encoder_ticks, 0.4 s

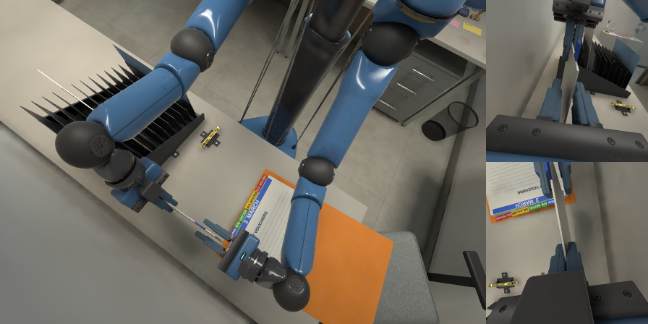R joints -19 75 33 29 -103 -74, 691 106 233, -12 46 -88, 98 20 -3, 6. L joints 21 43 67 83 -103 110, 671 209 224, 19 -96 -18, -98 -20 2, 20. Torso joints 607. Base. Camera 681 260 760, -34 -19 -92, -69 71 11
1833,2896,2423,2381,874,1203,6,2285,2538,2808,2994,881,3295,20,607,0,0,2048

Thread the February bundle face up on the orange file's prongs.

1834,2900,2425,2382,869,1206,0,2320,2552,2795,3006,849,3292,20,607,0,0,2048
